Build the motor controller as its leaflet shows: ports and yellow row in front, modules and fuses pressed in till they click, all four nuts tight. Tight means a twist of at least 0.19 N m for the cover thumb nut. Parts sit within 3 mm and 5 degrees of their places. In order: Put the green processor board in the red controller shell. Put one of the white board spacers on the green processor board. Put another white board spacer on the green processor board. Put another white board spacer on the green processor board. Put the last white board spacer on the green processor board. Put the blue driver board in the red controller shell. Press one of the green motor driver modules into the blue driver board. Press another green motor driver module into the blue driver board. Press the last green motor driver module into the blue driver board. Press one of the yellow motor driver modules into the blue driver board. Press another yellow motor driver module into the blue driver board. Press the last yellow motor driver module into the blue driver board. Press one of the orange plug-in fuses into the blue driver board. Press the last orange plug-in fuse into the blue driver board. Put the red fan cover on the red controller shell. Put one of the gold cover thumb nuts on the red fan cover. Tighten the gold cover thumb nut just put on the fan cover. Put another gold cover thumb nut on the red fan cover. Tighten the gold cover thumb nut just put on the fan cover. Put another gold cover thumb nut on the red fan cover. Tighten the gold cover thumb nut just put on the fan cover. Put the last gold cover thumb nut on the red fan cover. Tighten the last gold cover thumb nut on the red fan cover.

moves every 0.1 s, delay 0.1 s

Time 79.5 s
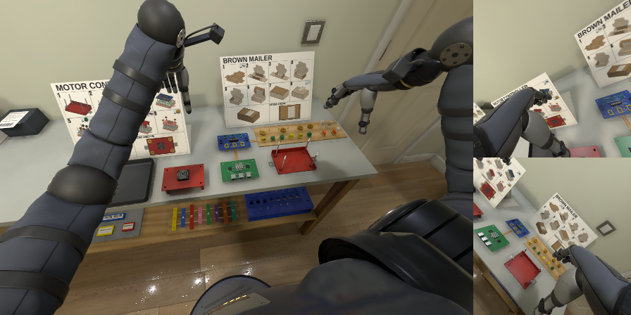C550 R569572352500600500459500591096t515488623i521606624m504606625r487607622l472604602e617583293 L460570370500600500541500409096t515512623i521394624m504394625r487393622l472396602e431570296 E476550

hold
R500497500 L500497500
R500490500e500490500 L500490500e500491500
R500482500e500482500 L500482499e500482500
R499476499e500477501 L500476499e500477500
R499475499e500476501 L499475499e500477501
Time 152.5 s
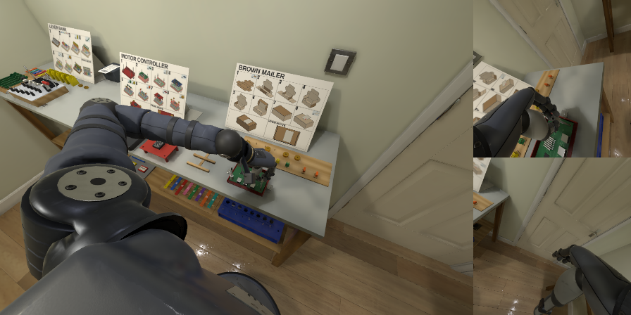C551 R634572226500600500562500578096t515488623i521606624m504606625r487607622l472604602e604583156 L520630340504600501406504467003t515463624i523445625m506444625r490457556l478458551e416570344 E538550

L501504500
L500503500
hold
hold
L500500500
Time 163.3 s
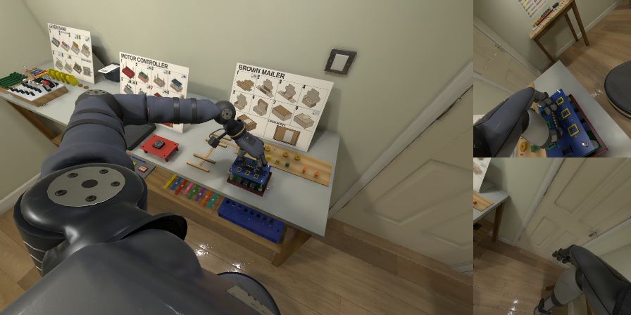C551 R634572226500600500562500578096t515488623i521606624m504606625r487607622l472604602e604583156 L511633354501600501410500543034t515478624i524428625m506429625r490458556l478458551e417565345 E538550

hold
hold
hold
L500506500
L500514500e504501502
L499517500
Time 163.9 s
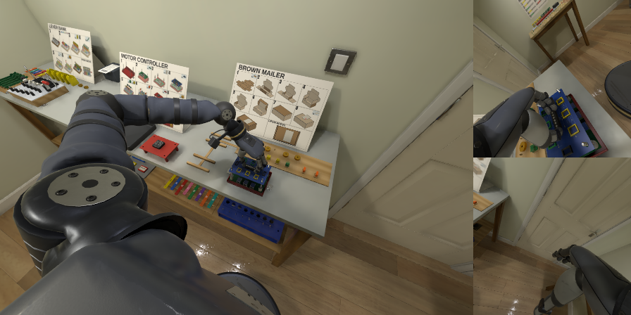C551 R634572226500600500562500578096t515488623i521606624m504606625r487607622l472604602e604583156 L511634355501600501410501543034t515478624i524428625m506429625r490458556l478458551e417566345 E538550

L500515500
L500512499
L500509500
hold
hold
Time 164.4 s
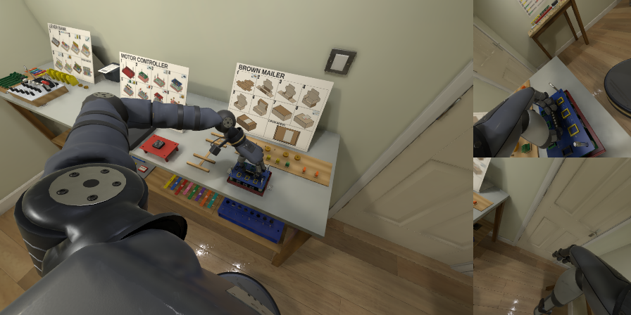C551 R634572226500600500562500578096t515488623i521606624m504606625r487607622l472604602e604583156 L511641354501600501410501543034t515478624i524428625m506429625r490458556l478458551e418567346 E538550

hold
L500501500t501490498i499505499m500505498r500499499
Lt500497500i500502500m500502500r500499500
Lt500501500i500499500m500499500r500501500
Lt500502500i500498500m500498500r500501500
Lt500503500i500496500m500496500
Lt500504500i500495500m500496500
Lt500504500m500495500r500501502l500502504
Lt500505500r500501506l500501503
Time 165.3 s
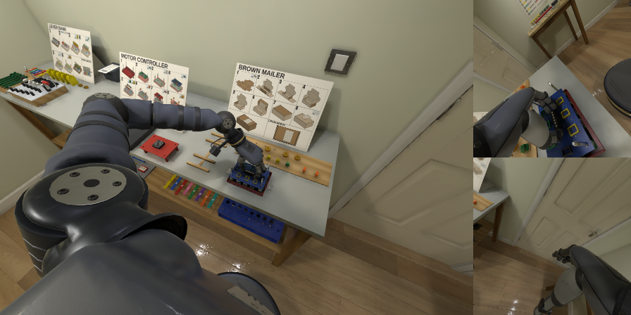C551 R634572226500600500562500578096t515488623i521606624m504606625r487607622l472604602e604583156 L511642354501600501410500543041t515481624i524424625m506425625r490458556l478458551e419567346 E538550

Ll501502506
Lt500501500l501500503
Lr500500502l500500503
Lr500500502l500500502
Lr500500502
Lr500500502
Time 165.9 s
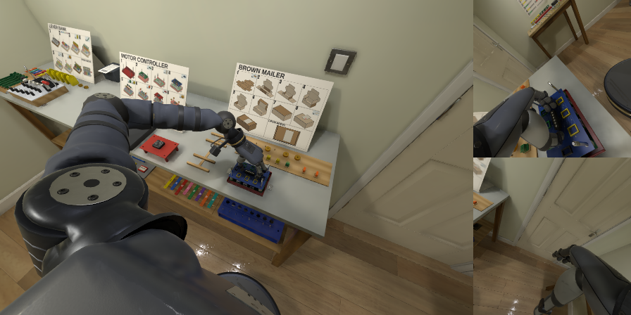C551 R634572226500600500562500578096t515488623i521606624m504606625r487607622l472604602e604583156 L511642355501600501410500543048t515485624i524422625m506421625r490459563l478460558e419567346 E538550

L500498500r500500502l501500501
L500490500
L500480500
L500470500l500501501
L500465500
L500469499
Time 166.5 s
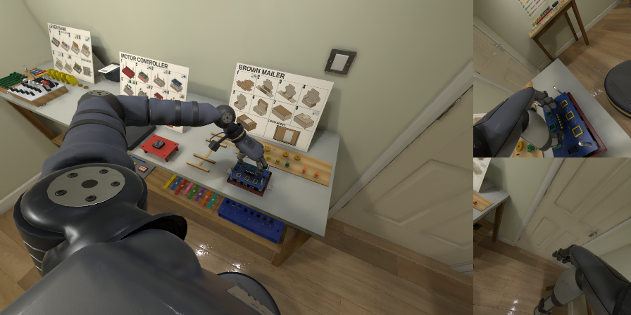C551 R634572226500600500562500578096t515488623i521606624m504606625r487607622l472604602e604583156 L511634355501600501410500543048t515485624i524422625m506421625r490459566l479460559e417565346 E538550

L500478500
L500489500
hold
hold
hold
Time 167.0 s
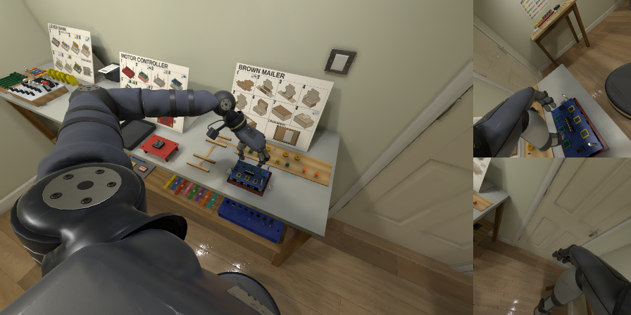C551 R634572226500600500562500578096t515488623i521606624m504606625r487607622l472604602e604583156 L511624354501600501410500543048t515485624i524422625m506421625r490460566l479461560e415562345 E538550

Li499498501m500501500
Lt500506501i498491501m499510497
Lt500516501i495482501m499526480
Lt500523500i495478499m500532461
Lt500521498i494482497m501523456
Li495490497m501510470
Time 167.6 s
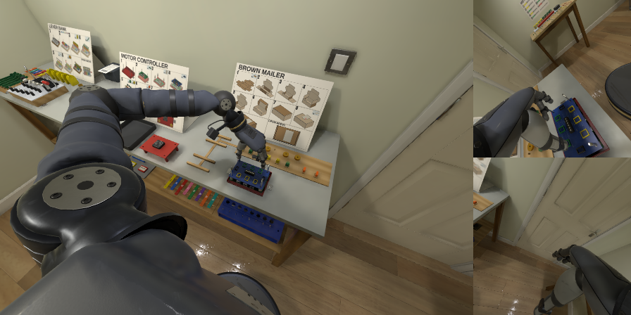C551 R634572226500600500562500578096t515488623i521606624m504606625r487607622l472604602e604583156 L511624354501600501410500543062t515504625i519401626m505452597r490460566l479461560e415562345 E538550

hold
Lm500500495
Li500499500m500500498
hold
L500498500t500495501i500512502
L500494501500499500500t500489501i500512502
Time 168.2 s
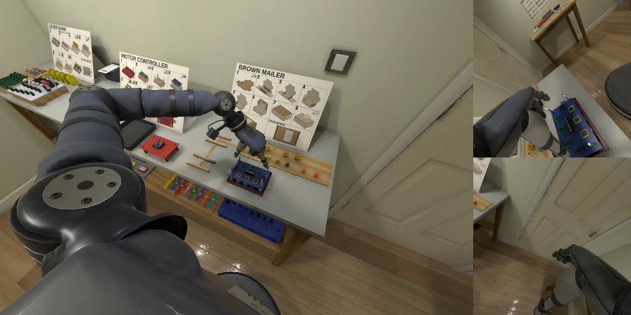C551 R634572226500600500562500578096t515488623i521606624m504606625r487607622l472604602e604583156 L511624354501600501410500543072t515512623i515394623m506456575r490460566l479461560e415562345 E538550

L500491503501496499500t500487501i500512501
L500492506502490499500t500487500i500511500
L501496510503485499500t500488500i500511500
L501499514504481499500t500487500i500511500
L501500516505478499500t500487500i500511500
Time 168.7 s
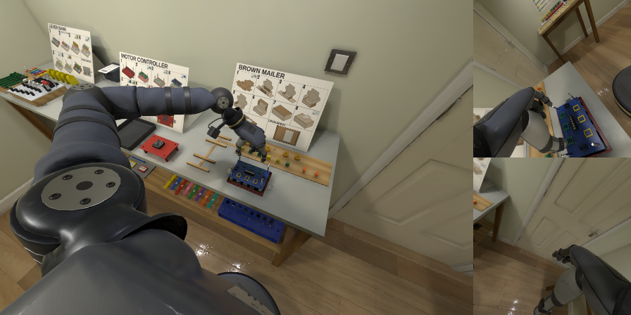C551 R634572226500600500562500578096t515488623i521606624m504606625r487607622l472604602e604583156 L511621357502600504405500531045t515495624i515414626m506457575r490460566l479461560e413561344 E538550

L502500517506476499500t500489500i500512500
L503500517506476500500t500491500i500512500
L502500517505476500500t500491500i500513500
L502500517505476501500t500491500i500506500e504499503
L503500516506477501500t500494500i500503500e508500505
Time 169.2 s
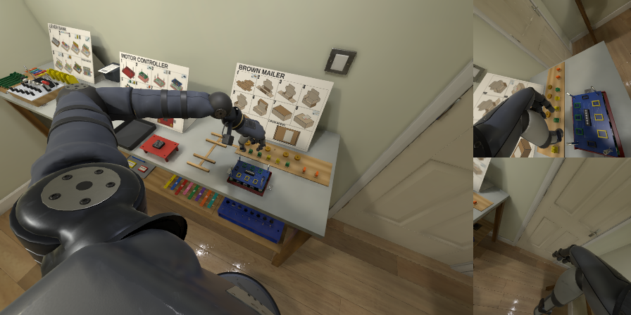C551 R634572226500600500562500578096t515488623i521606624m504606625r487607622l472604602e604583156 L512621367499599513401500489020t515479624i515431626m506457574r490460566l479461560e412560343 E538550

L503499517506477502500t500497499i500506498m500500499l500500499
L503500517505476502500t500497500i500502500m500499500l501500500
L503500518505476502500t500497499i500504499m500500499
L503501518505476503500t500501501i500498501m500500501
L503502517505476504500t500499500i500502500
